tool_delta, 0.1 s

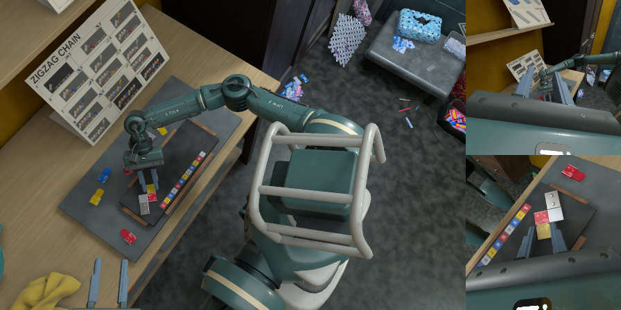R -185 1177 357, 15 71 -69, -98 0 -21, 25. L -178 757 77, -2 7 100, 95 31 0, 35. Base. Camera 1229, 5 93 37, 100 -6 0

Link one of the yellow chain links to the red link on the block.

R502500503500500500498 L500500500 B500500500
